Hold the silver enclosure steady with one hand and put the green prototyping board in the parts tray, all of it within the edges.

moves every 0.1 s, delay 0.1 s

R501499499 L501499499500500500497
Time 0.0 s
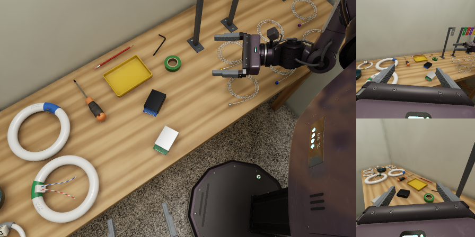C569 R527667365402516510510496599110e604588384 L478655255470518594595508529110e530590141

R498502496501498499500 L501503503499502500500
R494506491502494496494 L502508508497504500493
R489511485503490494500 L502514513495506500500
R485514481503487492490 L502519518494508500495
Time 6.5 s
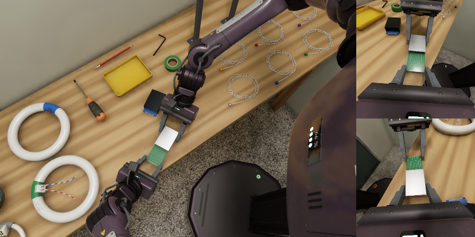C569 R494711317469576443412500548053e573614377 L480712293535567565588500452049e492611204

L497499491
hold
hold
hold
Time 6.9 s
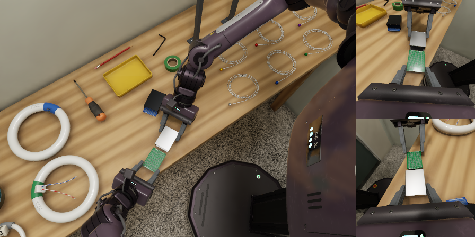C569 R494711317469576443412500548053e573614377 L478712290535567565588500452049e491610203

hold
R500499499501500500517 L501495499
L501490499
L500485499
L501481499
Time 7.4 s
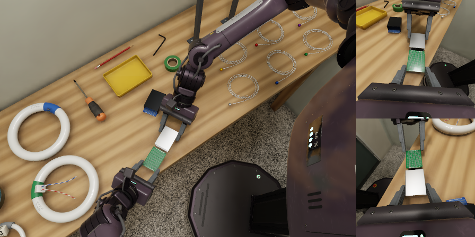C569 R494711317469576443412500548057e573614377 L478708290535567565588500452049e490609200

R498493495 L501481499
R495485489 L501483499
R491480482 L501486499
R488478476 L501490498
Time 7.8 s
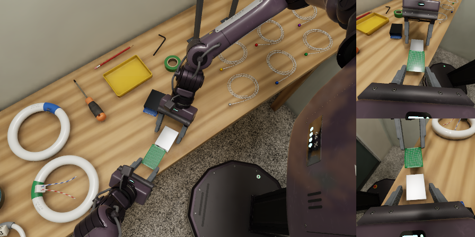C569 R492707314469576443412500548070e572614378 L478701290535567565588500452049e489606196

R487481475 L501495499
R488487477500499499494
R491492480
R493494485501500500500
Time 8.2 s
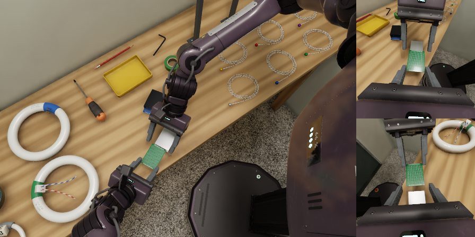C569 R486700303470577443412501547070e567616375 L478700290535567565588500452049e489605195

R496496490 L501499499
R498498494
R499499497
hold
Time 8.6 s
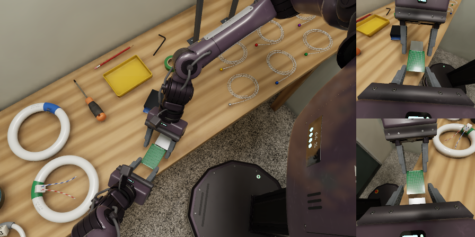C569 R484699300470577444412500548064e566617374 L478700290535567565588500452049e489605195

hold
R501500499500500500471
hold
hold
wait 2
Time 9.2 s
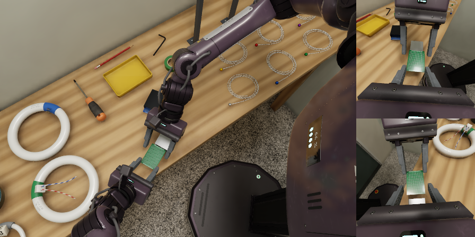C569 R484699300470577444412500548060e566618374 L478700290535567565588500452049e489605195

R501499500
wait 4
L501499499500500500519
hold
hold
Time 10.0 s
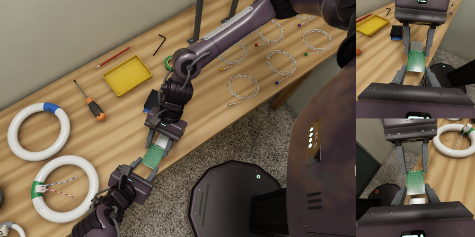C569 R484699300470577444412500547049e566618374 L478700290535567565588500452049e489605195

hold
hold
hold
R501498506500501500500 L500496497
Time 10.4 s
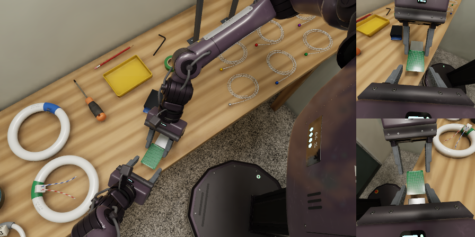C569 R484699300470577444412500548049e566618374 L478700290535567565588500452068e489605195

R501496518500503500500 L498489494
R497495531500506500500 L496480489
R490496542501510499500 L496471483
R484497549501512499500e505492507 L497466479
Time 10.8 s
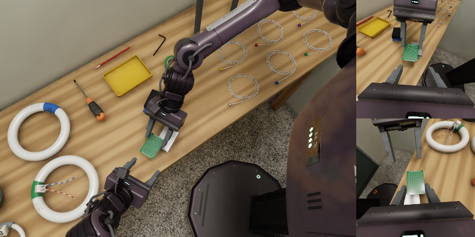C569 R482698313465578447417500556049e569613378 L477692285535567565588500452068e488600188

R482498551501513499500 L497465478
R482498551501514499500 L499471480
R481498551501514499500 L500478485
R482499551502514499500 L501486491
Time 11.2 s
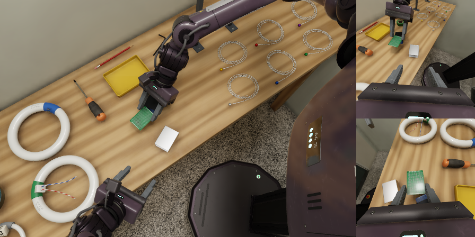C569 R474697333458579455428501570049e570610380 L476680278535567565588500453068e488594179

R482500551502514499500
R482501551501514499500
R482502551501513499500 L501500499
R483505549502513499500
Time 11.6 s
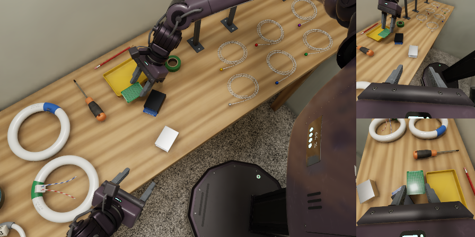C569 R466698356451580466444501583049e568608381 L476678277535567565588500452068e489592176

R485507546502513500500
R489509537501511500500
R492508527501508499500
R496506515501505499500
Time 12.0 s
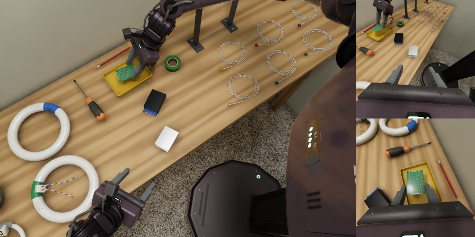C569 R459702376447581476460501592049e562610379 L476678277535567565588500452068e489592176

hold
hold
R501498499
hold
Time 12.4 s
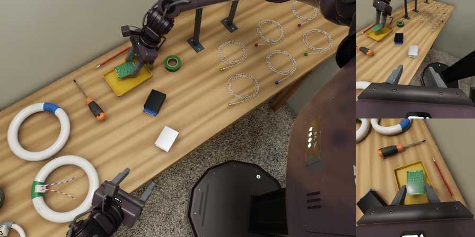C569 R458703377447582478462500593049e561610379 L476678277535567565588500452068e489592176

R501504499
R501512498500500501500
R501516499
R502515499
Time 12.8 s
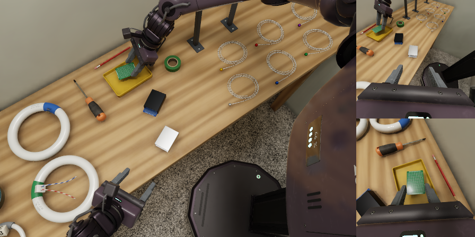C569 R458707377446581478462500593049e560612378 L476678277535567565588500452068e489592176

R501512499
R501507499
R501503498
R502501499500500500500
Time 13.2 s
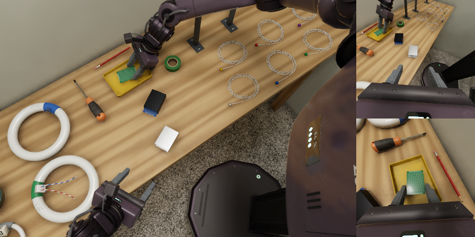C569 R458712377446581478462500593049e558614376 L476678277535567565588500452068e489592176

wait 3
R501499499500500500510
R501498499500500500509
hold
R501499499
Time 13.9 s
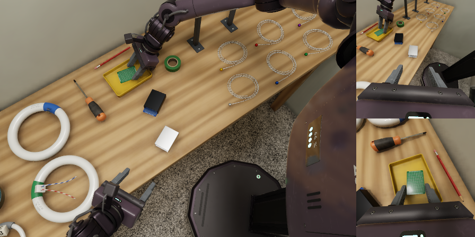C569 R458712377446581477462500593051e557614375 L476678277535567565588500452068e489592176

hold
hold
R502494499
R503485500
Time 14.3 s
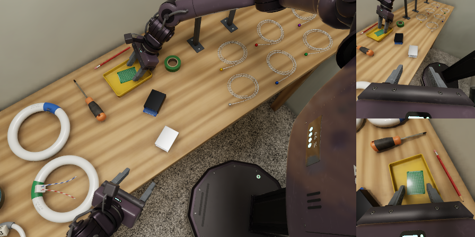C569 R459711377446581477462500593058e558614376 L476678277535567565588500452068e489592176

R506474501500500500509e512492508
R508464502
R510460502500500500525
R511460502
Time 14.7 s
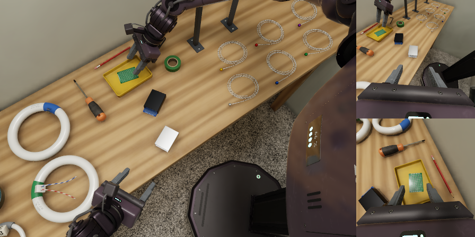C569 R461700379446581478462500593058e564610380 L476678277535567565588500452068e489591176

R510465502500500500528
R507474502
R505484501
R502492500
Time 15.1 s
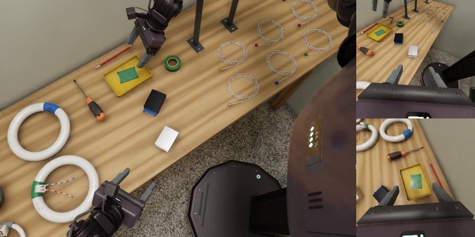C569 R464687380446581478462500593090e571601386 L476678277535567565588500452068e489592177

L501499499
hold
hold
R502499498
hold
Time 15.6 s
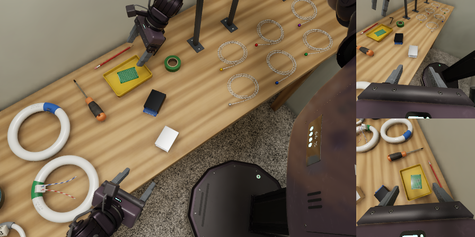C569 R464686380446581478462500593090e571600386 L476678277535567565588500452068e489591176

hold
hold
hold
hold
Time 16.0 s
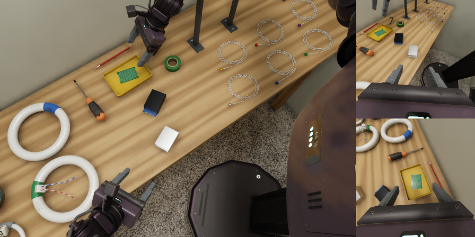C569 R465686380446581478462500593090e572600386 L476678277535567565588500452068e489591176

hold
hold
hold
R501499499
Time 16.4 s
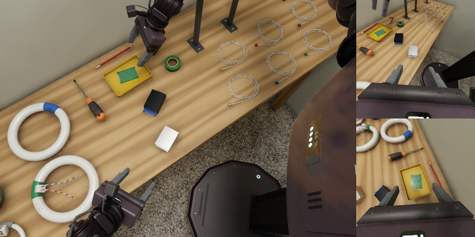C569 R465686380446581478462500593090e572600386 L476678277535567565588500452068e489591176

done
